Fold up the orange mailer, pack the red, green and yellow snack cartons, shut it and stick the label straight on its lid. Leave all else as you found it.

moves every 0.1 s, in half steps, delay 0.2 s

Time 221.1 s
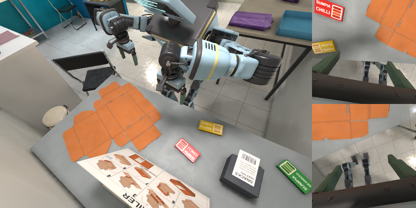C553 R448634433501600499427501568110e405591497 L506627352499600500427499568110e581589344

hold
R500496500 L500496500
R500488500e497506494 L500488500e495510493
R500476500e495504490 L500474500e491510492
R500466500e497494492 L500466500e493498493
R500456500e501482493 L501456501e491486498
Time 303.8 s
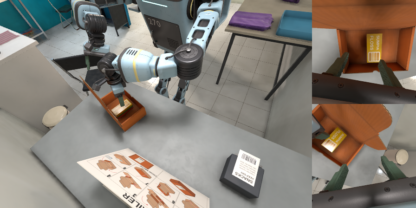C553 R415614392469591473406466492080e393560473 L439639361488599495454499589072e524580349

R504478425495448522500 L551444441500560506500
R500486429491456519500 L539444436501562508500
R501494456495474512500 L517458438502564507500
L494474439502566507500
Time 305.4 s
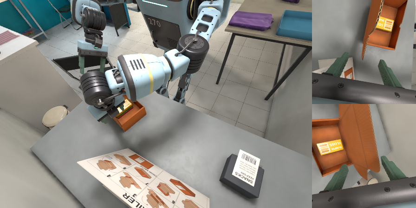C553 R419602372469583453438445444080e398555466 L445617325482596523574498567072e523572349

R500498500
hold
R500498500
hold
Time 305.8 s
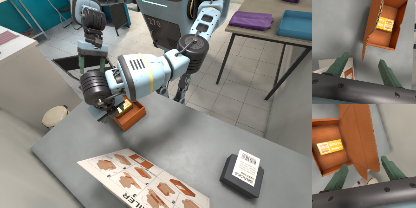C553 R419602372469583453438445444080e398555466 L445617325482596523574498567072e523572349

hold
R495514490 L497512503500500500462
R487528481 L495524506
R482542474 L492534506
R481544473e506520487 L489536506
R482540474 L491534508
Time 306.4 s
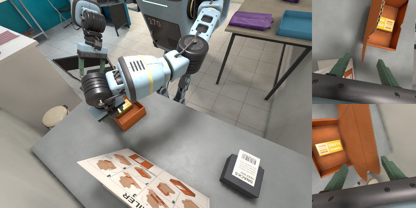C553 R418604371469583453438445444080e399557465 L445619325482596523574498567064e522574349

R486532480 L493528505
R492518488 L497514503
L499506502
hold
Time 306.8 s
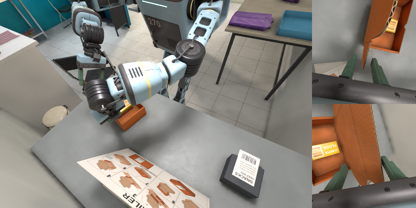C553 R414613365469583453438445444080e400562462 L443627327482596523574498567034e521577350

hold
R500502500500500500460 L500500500500500500466
R500502500500500500460
R500500500500500500460
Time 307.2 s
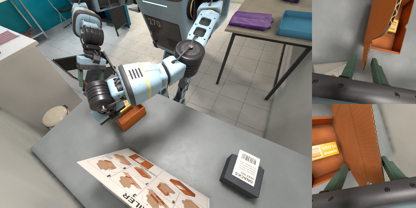C553 R413614365469583453438445444080e400562461 L442627327482596523574498567033e521578350

R500502500500500500460
R500504500500500500460
R502506501500500500466
hold
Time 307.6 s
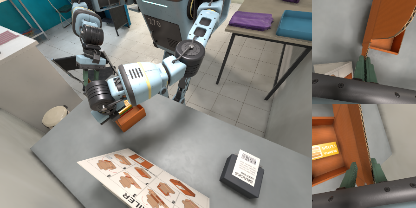C553 R413613364468582453439444444027e400562461 L442627327481596523574499567002e521578350

R498502499500500500500
hold
hold
hold
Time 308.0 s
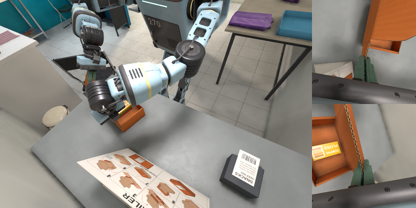C553 R413614365469583453438445444002e400562462 L442627327481596523574499567002e521578350

hold
R500500500496500505500
R502502501486502517500
R502504504474502530500
R502508504465500541500
R502508504460500547500
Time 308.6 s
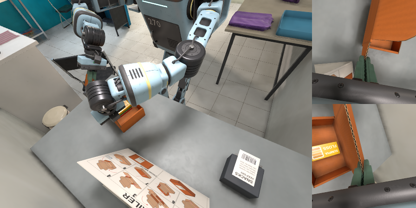C553 R414614365466579450440440446002e400563462 L442627327481596522574499567002e521578350

R503510503458502548500e509530487
R502510501457502550500e517536477
R500510500457502553500
R500508500458504551500
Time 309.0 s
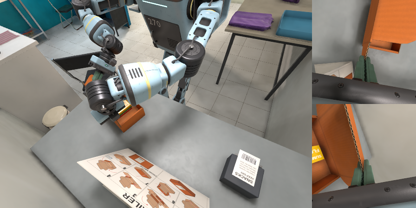C553 R415616366446548431464413468002e399567463 L442627327481596522574499567002e521578350

R498508499458504548500
R497508497458504548500
R497506497461504545500e537566479
R498504499469504536500e528568492
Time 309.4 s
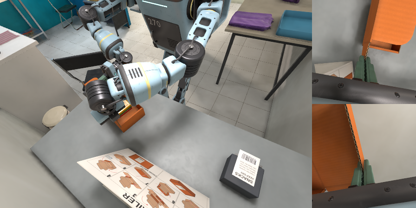C553 R415619366437502423498400499002e404579457 L442627327482596522574499567002e521578350

R497502500482504521500
hold
hold
R497498500497502500500
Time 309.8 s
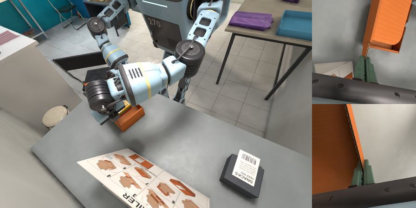C553 R415621366440470426523405520002e409591455 L442627327482596522574499567002e521578350

hold
hold
R496494499512504486540
R497490500525504471540
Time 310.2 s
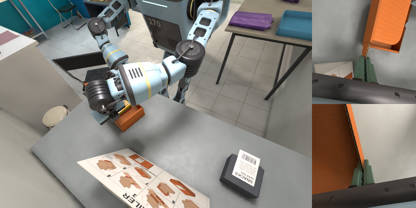C553 R415621366440469426523405521002e409591455 L442627327481596522574499567002e521578350

R500490500534502461533
R502492501540500453500e468452522
R503486503543500453500e469444524
R506482505545500451500e473444522
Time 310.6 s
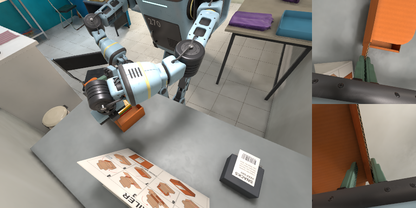C553 R415619366436492424506400505039e405586458 L442627327482596522574499567002e521578350

R513474516542500452500e479442521
R519460527540500453500
R517448544539500455500
R510452559541500456500
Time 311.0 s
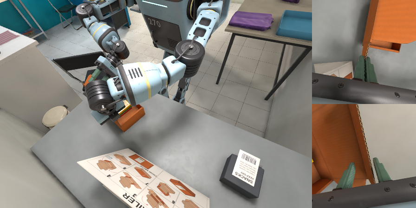C553 R416615368441538429471408474044e399574463 L442627327482596522574498567002e521578350

R475472566541500456500
R440496567541502456500
R420516566539502455500
R419520557538500453500
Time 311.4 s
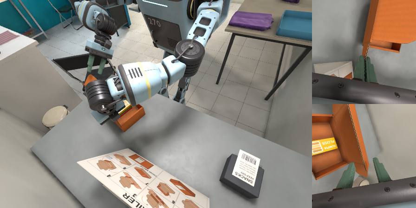C553 R417605379460574445445433450044e393563472 L443627327482596522574498567002e521577350

R431530528532496451500
R442540500525496450500
R451544484519498453500
R460540476515498458500
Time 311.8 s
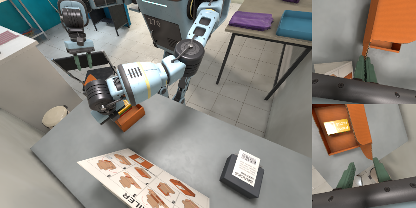C553 R400609390490594468429471436044e388565482 L442627327482596522574498567002e521577350

R471532478510498469500
R486518488505498485500
hold
hold
